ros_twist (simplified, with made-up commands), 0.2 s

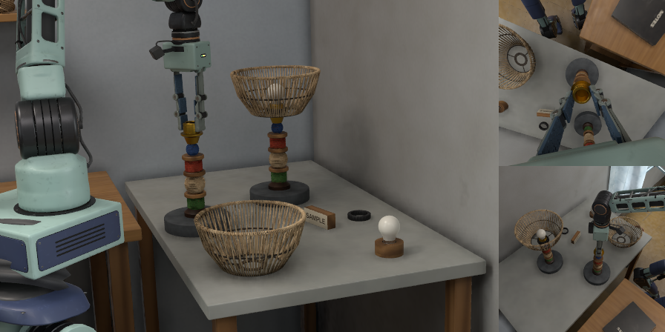R 490 43 998, 0 -1 -100, 0 100 -1, 38. Base. Camera -962 -1171 1350, 79 57 -24, 58 -81 -4

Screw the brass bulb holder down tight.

twist: {linear: {x: 0.000, y: 0.000, z: 0.000}, angular: {x: 0.02, y: 0.00, z: -0.01}}
gripper: {position: 0.028}
cmd_vel: {linear: {x: 0.000, y: 0.000}, angular: {z: 0.00}}
